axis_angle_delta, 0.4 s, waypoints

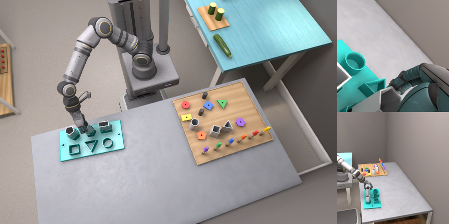R 335 -386 945, 0 0 -100, 99 -10 0, 35, tips 13 13 104, 20 61 106, 6 61 105. Base. Camera 821 -162 1988, -38 17 -91, 33 94 4

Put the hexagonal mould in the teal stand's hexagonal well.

position: -0.1 0.1 -0.8; rotation: 0.42 -0.69 0.59 0.9; gripper: 2.0; thumb: 0.2 2.1 -0.5; index: -0.1 -1.2 -0.2; middle: -0.1 -1.1 -0.3
base: 0.0 0.0 0.0
